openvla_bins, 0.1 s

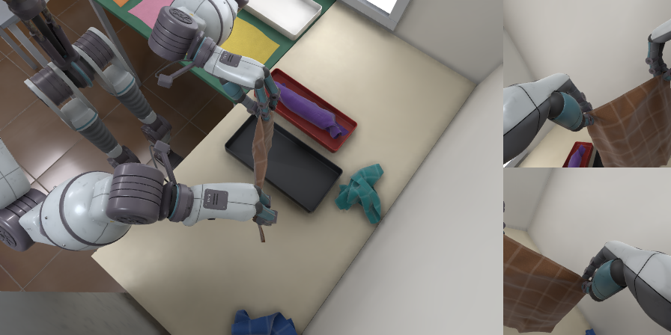R 10 92 709, 40 34 85, 91 -7 -40, 0, tips 22 51 151, 30 70 154, 6 67 152. L 28 -129 794, 43 58 69, -85 1 52, 0, tips 22 -48 154, 32 -64 155, 6 -60 154. Base. Camera 1047, 0 -34 -94

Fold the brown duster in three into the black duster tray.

128 128 128 128 128 128 0 128 128 128 128 128 128 128 128 128 128 128 128 128 128 128 0 128 128 128 128 128 128 128 128 128 128 128 128
